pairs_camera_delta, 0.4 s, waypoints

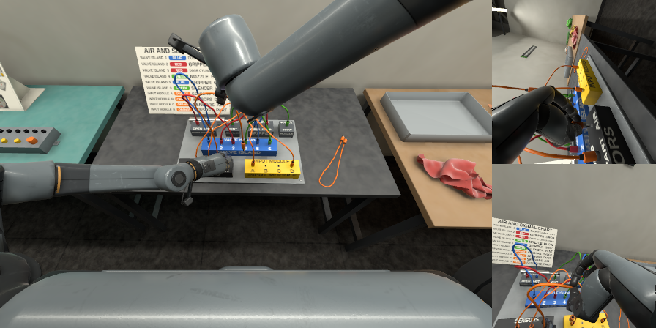R -52 -171 491, -31 38 87, 42 -77 49, 0, tips 17 35 108, 24 50 109, 6 45 64, -14 42 56. L -96 -2 727, 3 -17 99, -97 25 7, 5, tips 17 -37 123, 24 -57 125, 6 -59 124, -13 -52 121. Base. Head 0 57. Camera 714, 0 -54 -84

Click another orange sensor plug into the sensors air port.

R: position x=+2 y=+7 z=+14 grip=+1 thumb thumb_x=+1 thumb_y=+8 thumb_z=-3 index index_x=+0 index_y=-6 index_z=-4 middle middle_x=+0 middle_y=+0 middle_z=+0 ring ring_x=+0 ring_y=+0 ring_z=+0 | L: position x=+2 y=+7 z=+14 rotation rx=-0.1 ry=+0.1 rz=+0.0 grip=-5 thumb thumb_x=+5 thumb_y=-23 thumb_z=-9 index index_x=-1 index_y=+17 index_z=-7 middle middle_x=+0 middle_y=+11 middle_z=-5 ring ring_x=+0 ring_y=-1 ring_z=+0 | base forward=+0 left=+0 turn_left=+0.0
